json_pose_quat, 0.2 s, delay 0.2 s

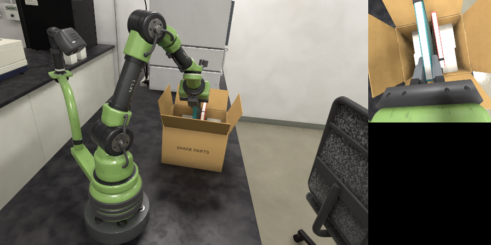R 353 89 1090, 52 38 -76, 64 -77 6, 14. Camera -195 -460 1416, 59 65 -47, 76 -64 8
{"arm": {"position": [0.353, 0.089, 1.090], "rotation": [0.092, -0.879, -0.329, -0.332], "gripper": 0.014}}

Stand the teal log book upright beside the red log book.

{"arm": {"position": [0.358, 0.093, 1.045], "rotation": [0.083, -0.886, -0.325, -0.320], "gripper": 0.000}}
